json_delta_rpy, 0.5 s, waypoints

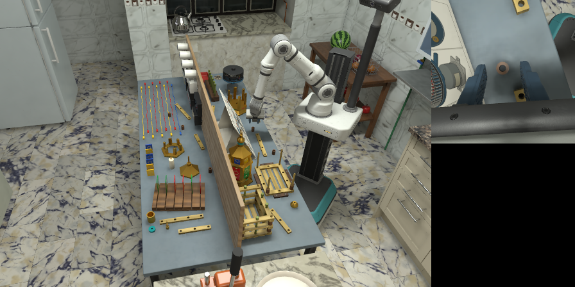R 238 -346 85, -39 -22 -89, -53 85 2, 42. Base. Camera 1823 480 1369, -62 -45 -64, -58 81 0

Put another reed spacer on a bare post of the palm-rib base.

{"arm": {"position": {"x": -3.7, "y": -4.6, "z": -61.7}, "rotation": {"roll": -0.2, "pitch": 0.0, "yaw": 0.1}}, "base": {"forward": 0.1, "left": 0.0, "turn_left": 0.0}}
